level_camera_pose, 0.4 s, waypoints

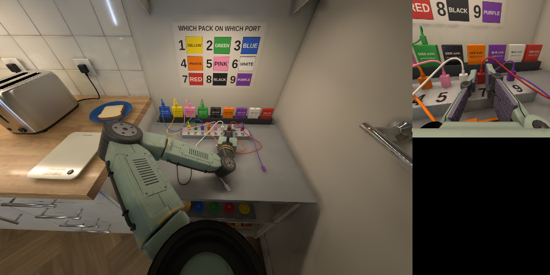R 121 474 547, 20 4 98, 98 -1 -20, 16. Base. Head 1 45. Camera 529, 0 70 71, 100 0 0
R530618387520504598598499480016 B500500500 E500500

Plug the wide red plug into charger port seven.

R530620387520507598598499480000 E499500
